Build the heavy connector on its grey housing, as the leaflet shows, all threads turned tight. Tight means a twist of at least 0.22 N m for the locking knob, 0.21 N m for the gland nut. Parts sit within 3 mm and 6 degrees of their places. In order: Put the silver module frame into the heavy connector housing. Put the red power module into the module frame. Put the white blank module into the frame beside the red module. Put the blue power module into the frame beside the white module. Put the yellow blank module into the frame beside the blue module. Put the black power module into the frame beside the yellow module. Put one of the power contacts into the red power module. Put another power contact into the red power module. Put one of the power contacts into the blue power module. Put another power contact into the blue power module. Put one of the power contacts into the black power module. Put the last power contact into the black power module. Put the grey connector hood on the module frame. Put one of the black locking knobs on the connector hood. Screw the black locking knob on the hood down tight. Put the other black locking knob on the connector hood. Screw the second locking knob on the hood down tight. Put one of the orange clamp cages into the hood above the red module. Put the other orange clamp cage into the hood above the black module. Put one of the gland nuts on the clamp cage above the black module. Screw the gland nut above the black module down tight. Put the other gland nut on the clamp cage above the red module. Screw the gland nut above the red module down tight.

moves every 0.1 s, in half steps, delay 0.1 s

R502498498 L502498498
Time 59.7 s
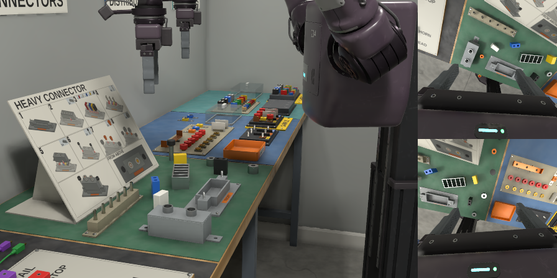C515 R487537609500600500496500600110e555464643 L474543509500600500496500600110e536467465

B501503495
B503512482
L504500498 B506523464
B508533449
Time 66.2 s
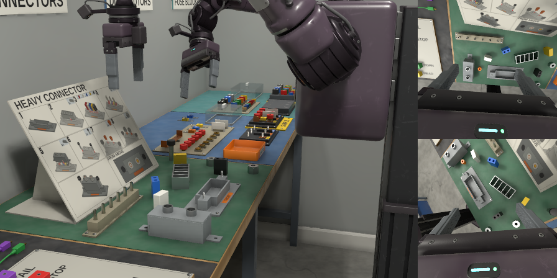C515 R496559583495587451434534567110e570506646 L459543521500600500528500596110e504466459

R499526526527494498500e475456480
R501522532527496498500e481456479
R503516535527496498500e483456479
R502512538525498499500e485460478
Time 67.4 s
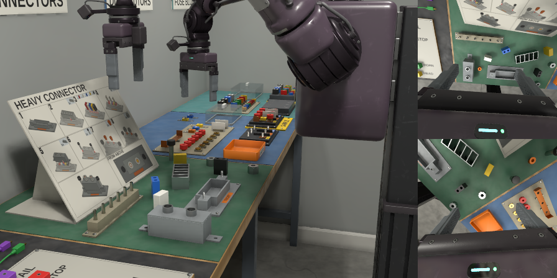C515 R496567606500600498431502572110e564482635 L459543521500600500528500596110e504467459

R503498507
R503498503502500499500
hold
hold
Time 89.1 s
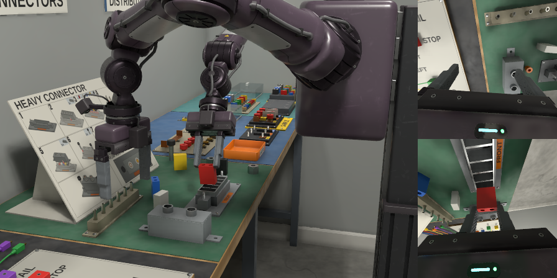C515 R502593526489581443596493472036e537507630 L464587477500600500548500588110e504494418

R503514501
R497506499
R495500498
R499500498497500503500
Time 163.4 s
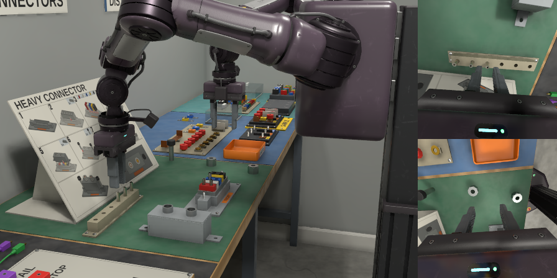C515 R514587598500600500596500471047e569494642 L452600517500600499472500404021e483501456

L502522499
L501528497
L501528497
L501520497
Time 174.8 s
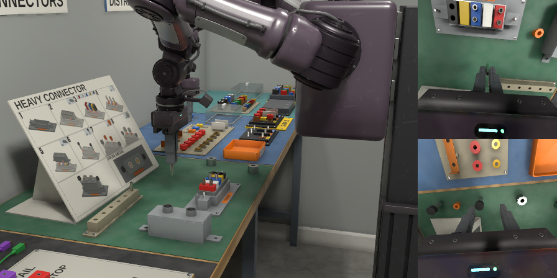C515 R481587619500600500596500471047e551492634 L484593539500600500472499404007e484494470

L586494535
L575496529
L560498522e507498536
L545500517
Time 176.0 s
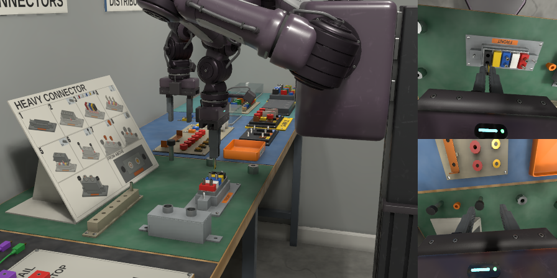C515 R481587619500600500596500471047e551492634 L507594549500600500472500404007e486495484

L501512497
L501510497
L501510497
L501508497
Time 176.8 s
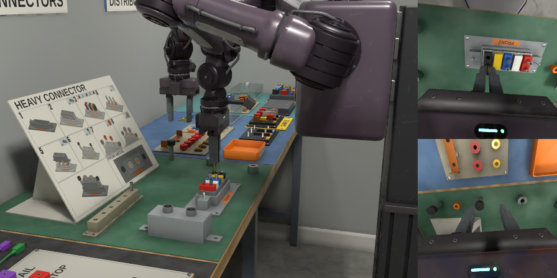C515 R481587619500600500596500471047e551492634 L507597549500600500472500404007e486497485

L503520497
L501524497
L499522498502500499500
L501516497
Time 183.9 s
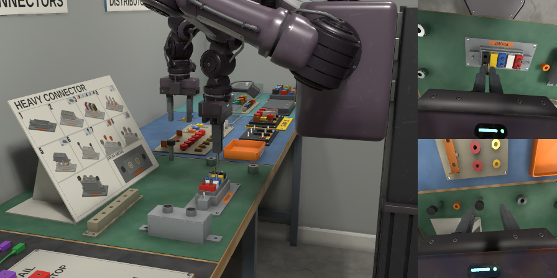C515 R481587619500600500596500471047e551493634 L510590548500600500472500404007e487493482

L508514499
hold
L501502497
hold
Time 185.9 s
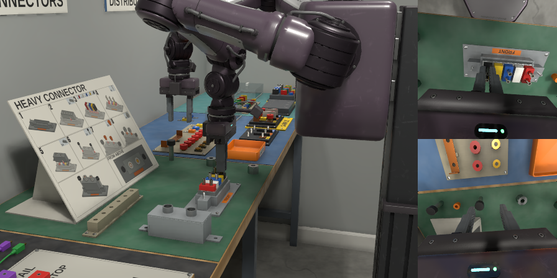C515 R481587619500600500596500471047e551493634 L511603548500600500472500404007e485500487

L501502497
hold
hold
hold
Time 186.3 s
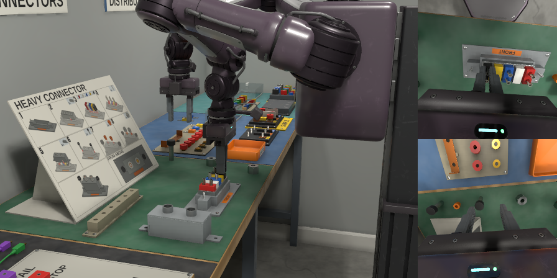C515 R481587619500600500596500471047e551493634 L511603548500600500472500404007e485500487

L501500497502500499510
L501500497502500499508
L501500497500500500500
hold
hold
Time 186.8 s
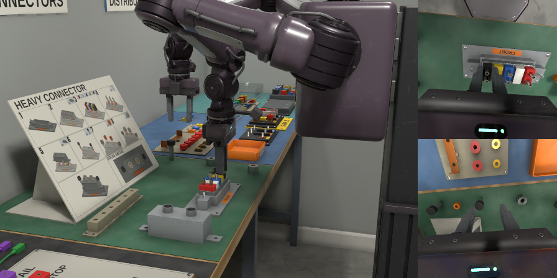C515 R481587619500600500596500471047e551493634 L511603548500600500472501404017e485500487

hold
hold
hold
hold
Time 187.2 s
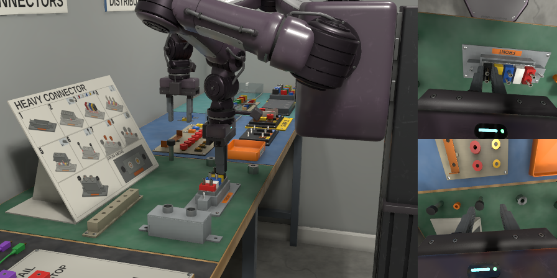C515 R481587619500600500596500471047e551493634 L511603548500600500472500404015e485500487

hold
hold
hold
hold
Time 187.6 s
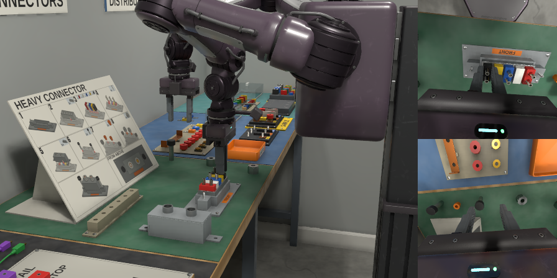C515 R481587619500600500596500471047e551493634 L511603548500600500472500404015e485500487

L503480497
L502460493500500500540
L493460475500500500540
L483470451500500500540
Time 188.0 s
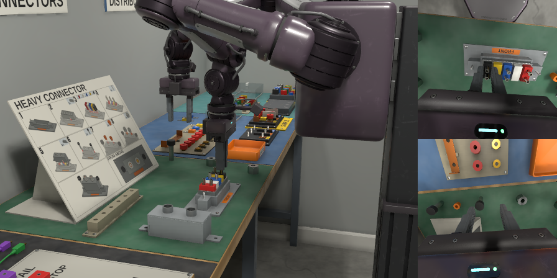C515 R481587619500600500596500471047e551493634 L511599548500600500472500404015e486498486

L474480426500502500540
L468490411500502500538
L466496406500502500500e500490404
L466498406e508492403
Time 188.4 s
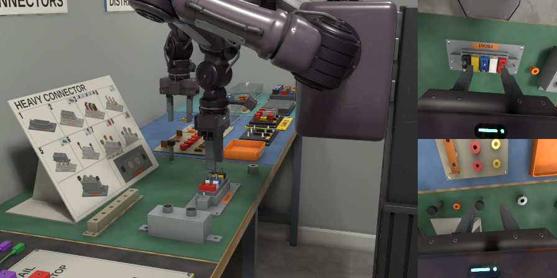C515 R481587619500600500596500471047e551493634 L506594533500600500471501404055e484495469

L467500408500502500500e513500401
L467502408
L466504406498502501500
L467506408
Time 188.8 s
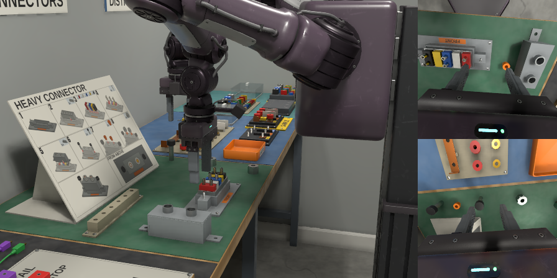C515 R481587619500600500596500471047e551492634 L497595510500600501470501405071e489495440

L471506419
L476504432501502502500
L481502445e530510450
L486502458
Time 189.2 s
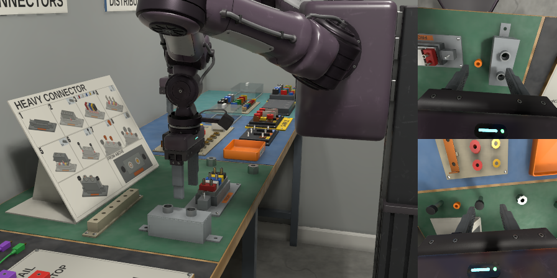C515 R481587619500600500596500471047e551492634 L491596495500600501468501405071e495498427

L490502474
L494500485
hold
L501498497
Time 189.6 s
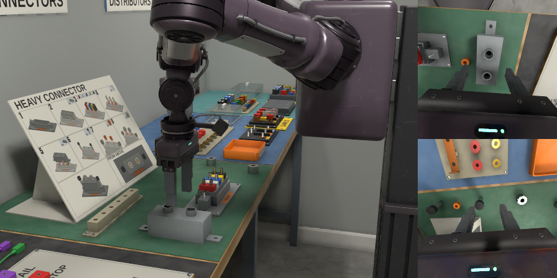C515 R481587619500600500596500471047e550492634 L489596488500600501468501405071e499500420

hold
hold
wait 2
L503514501
L504534500
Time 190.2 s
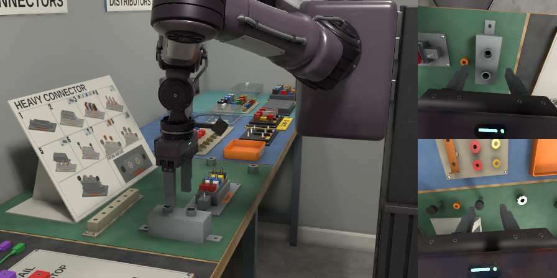C515 R481587619500600500596500471047e550492634 L489598488500600500468500405071e499500420

L503556501
L502568499e477544517
L502550499500500500500e484542508
L502520499e494526500
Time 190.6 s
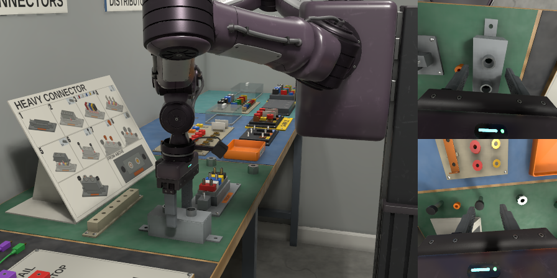C515 R481587619500600500596500471047e550492634 L489609488500600500468500405071e495506423

L502502499
hold
hold
L502498499500500500460
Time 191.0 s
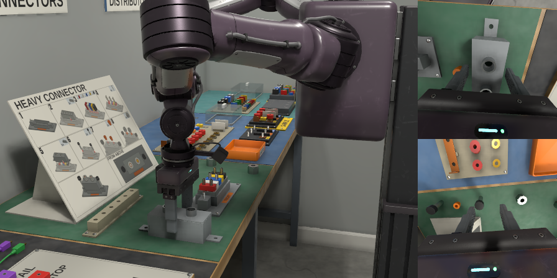C515 R481587619500600500596500471047e551492634 L489611488500600500468500405071e495509422

L502500499500500500460
L502500499500500500460
hold
L502498499
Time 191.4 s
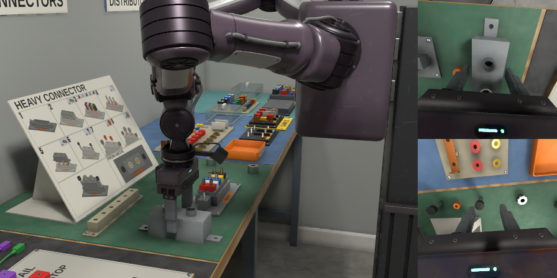C515 R481587619500600500596500471047e551492634 L489611488500600500468500405055e495509422

L502498499500500500460
L502498499500500500490
L502498499500500500490
L502498499500500500490
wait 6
L503498501
hold
hold
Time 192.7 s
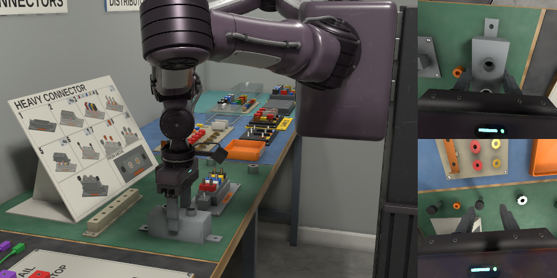C515 R481587619500600500596500471047e551492634 L489611488500600500468500405053e495509422

hold
L503482501500502500500
L504466509500508500500
L506456528502522499500
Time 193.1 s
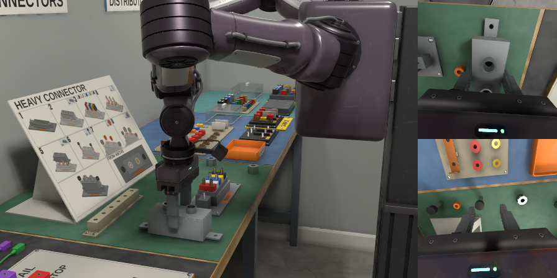C515 R481587619500600500596500471047e551492634 L489608489500600500467500406053e495508422

L510450548502538499500
L512452564501554497500
L512456577502562495500
L514462580502566495500e472464579
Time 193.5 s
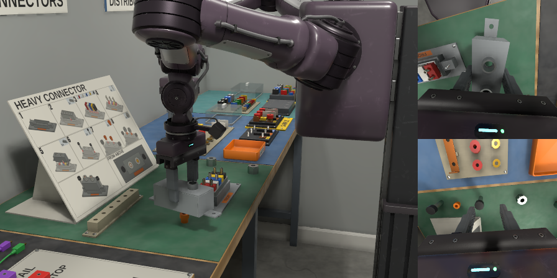C515 R481587619500600500596500471047e551492634 L491598500502600501438502422053e492503430

L514468580503566497500e477468586
L514472580503566497500e482472586
L515476578500566496500
L513482579500566496500
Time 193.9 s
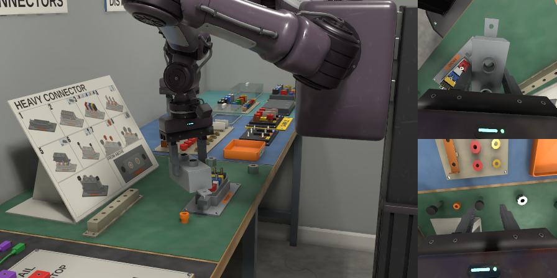C515 R481587619500600500596500471047e551492634 L493592519506600500408505462053e486495447

L512486577500566494500
L512490566499558496500
L511494558499550498500
L508502544501540497500
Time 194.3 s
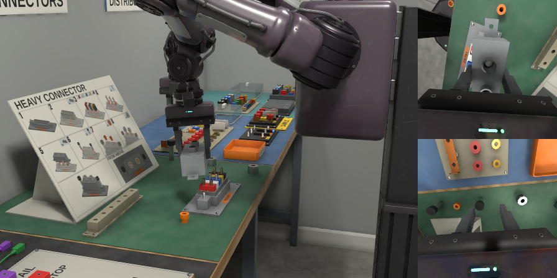C515 R481587619500600500596500471047e551492634 L495589535508600495401509508053e485492467

L505508530501530497500
L502510516499516498500
L500510506500506500500
hold
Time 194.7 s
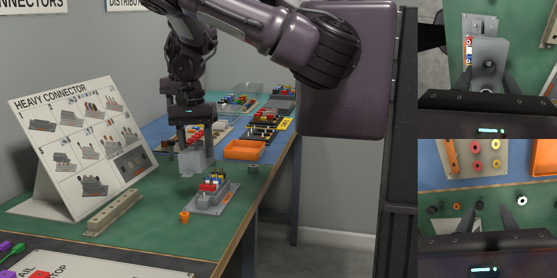C515 R481587619500600500596500472047e551492634 L496591542509599493404511527053e486492478

hold
L503498497
hold
L501498497500502500500
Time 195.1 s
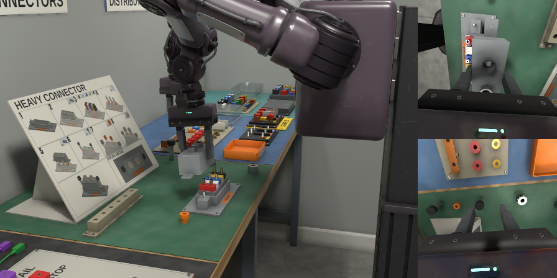C515 R481587619500600500596500471047e551492634 L496592542509599493404510527053e486492478

hold
L510498494
L530498489
L542498486e501496497
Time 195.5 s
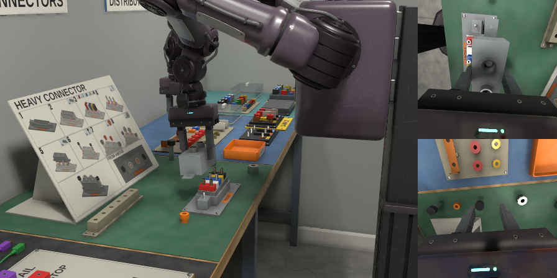C515 R481587619500600500596500471047e551492634 L498592541509599493405510528053e486492478

L546498485e502496499
L535504486
L516516492
L503522497
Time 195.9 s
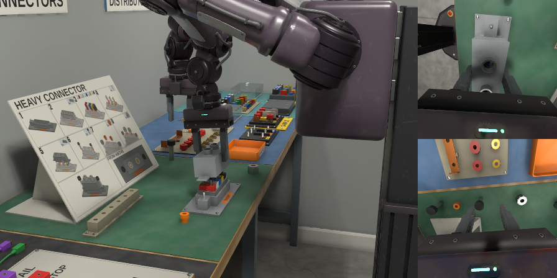C515 R481587619500600500596500471047e551492634 L506593539509599493405510528053e486492477

L499524498
L501520497
L504512499
L502506499
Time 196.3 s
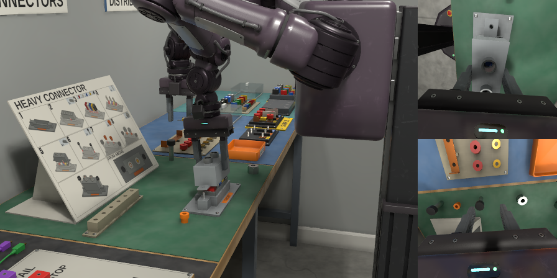C515 R481587619500600500596500472047e551492634 L506598539509599493405511528053e485495479

L500504500
L500506500
L500508500
L502506499
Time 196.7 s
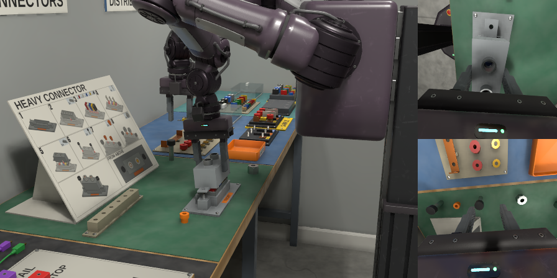C515 R481587619500600500596500471047e551492634 L505599539509599494405511529053e485495479

L505504496
R502498499 L507504495
L505504496501500502500
L505504496503500503500
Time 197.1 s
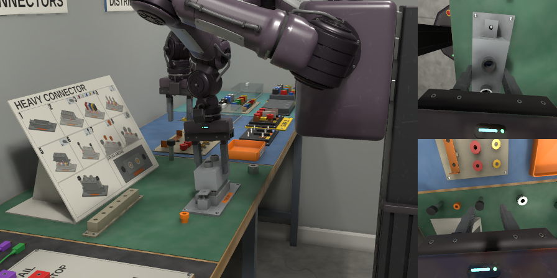C515 R481587619500600500596500471047e551492634 L506600538508599493405510528053e485496479

L505506496504500505500
L503508497507500506500
L503508497508500505500
L503508497506500504500
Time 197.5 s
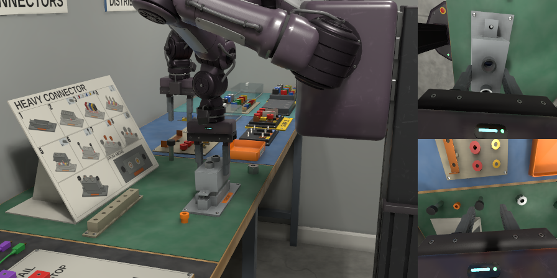C515 R481587619500600500596500471047e551492634 L506601538503600497404503528053e485496479

L501508497
L501508497501500497500
hold
hold
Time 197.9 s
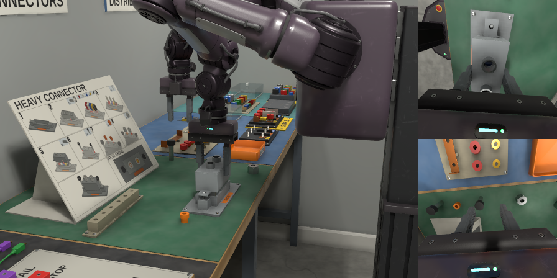C515 R481587619500600500596500471047e550492634 L506601538501600498404501528053e485496478

L501498497
L501490497
L501476497
L501466497
L503464497
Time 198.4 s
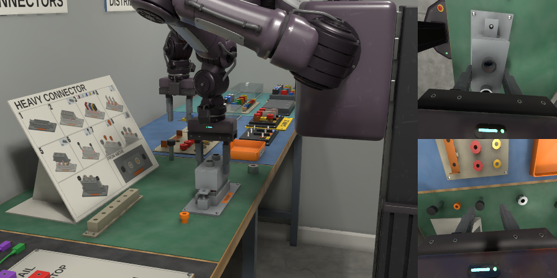C515 R481587619500600500596500472047e550492634 L506599538502600499404502528053e485495477

L499468498
L482480505497500497500
L463490510495500491500
L456496513492500490500
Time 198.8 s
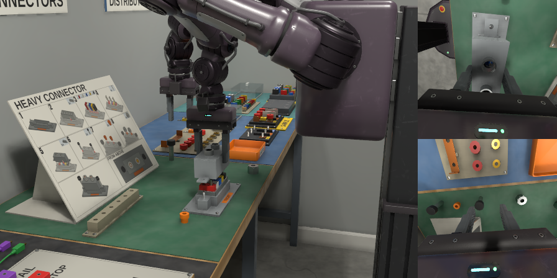C515 R481586619500600500596500471047e551492634 L503592539504600497404504528053e486492476

L457496512493500492500
L477496507
hold
hold
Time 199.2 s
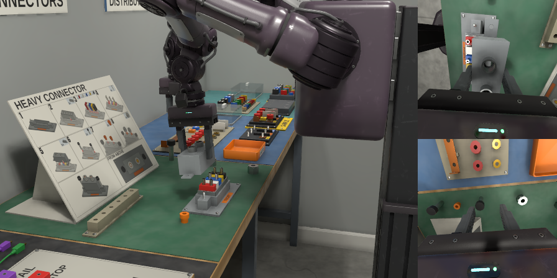C515 R481587619500600500596500472047e551492634 L496592542509599493405511528053e486492478

L501498497
L503498497
L519500493
L535500486
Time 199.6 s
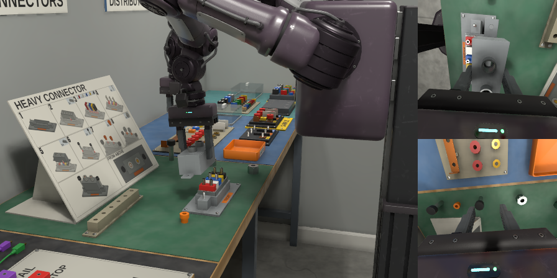C515 R481587619500600500596500471047e551492634 L496592541509599493405510528053e486492478

L545500483498500501500e503496501
L543502484e504494505
L528510489e498506505
L509520496e494516507
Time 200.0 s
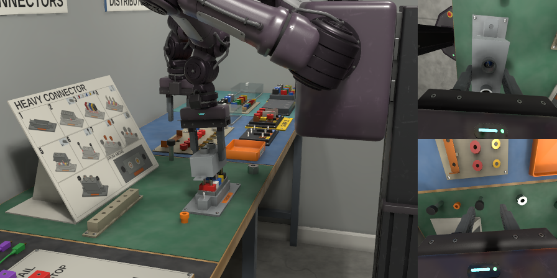C515 R481586619500600500596500472047e551492634 L505593539508599492405510528053e486492478

L501524497499500498500e495516508
L499522498
L501516497
L501510497
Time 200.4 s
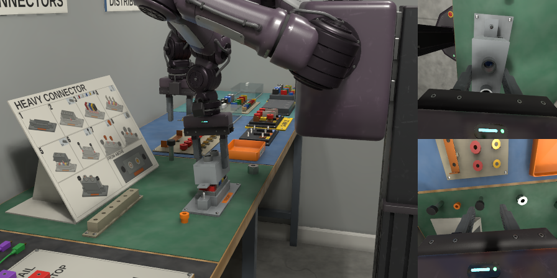C515 R481587619500600500596500471047e551492634 L505598539509599492405511528053e485494479

L502504499
L500502500
L500504500
L502504499
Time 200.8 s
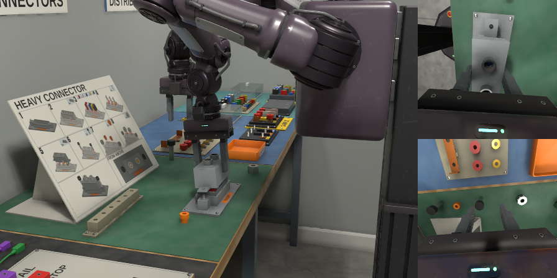C515 R481587619500600500596500471047e551492634 L505599539509599492405511528053e485495480

L503502497
L503500492
L505500492503500501500
L504502494503500503500
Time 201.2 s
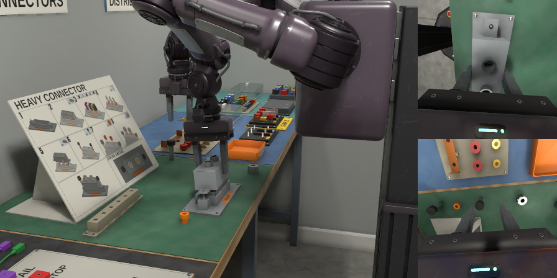C515 R481587619500600500596500471047e551492634 L506601538509599492405511528053e485496480

L505504496504500505500
L503504497505500507500
L503502497505500507500
L502502499505500507500
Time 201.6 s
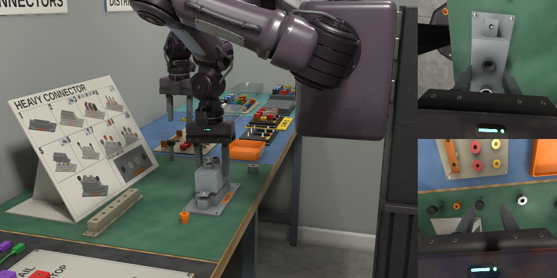C515 R481587619500600500596500471047e551492634 L506602538505600495404506528053e485496479

L502500499
L503498497503500501500
L501498497
hold
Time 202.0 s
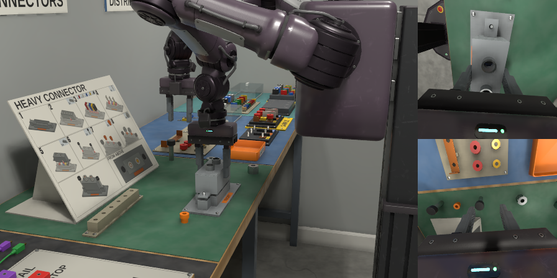C515 R481587619500600500596500471047e551492634 L506602538502600498404502528053e484496478

hold
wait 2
L500500496
hold
hold
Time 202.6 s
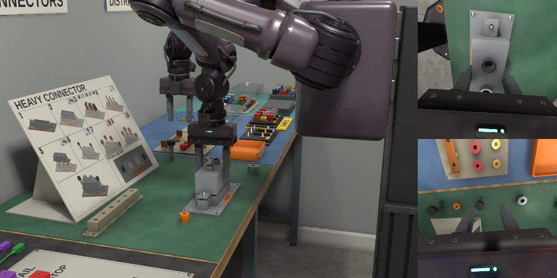C515 R481587619500600500596500471047e551492634 L506602538502600498404502528053e484496478

hold
L501500497501500502500
L502502499501500504500
L504504499501500504500
L501504497
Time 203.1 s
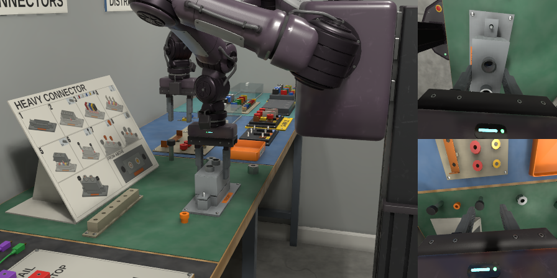C515 R481587619500600500596500471047e551492634 L506603538501600498404501528053e484497478

L501502497
hold
hold
L501502497502500499510
hold
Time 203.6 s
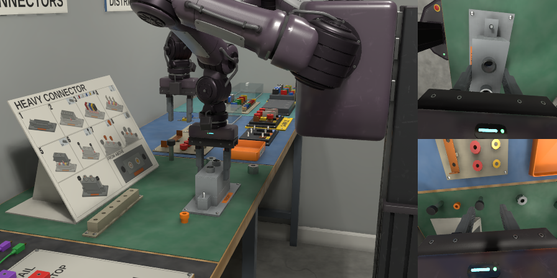C515 R481587619500600500596500471047e551492634 L506603538500600499404500528053e484497479

hold
L501502497500500500500
hold
hold
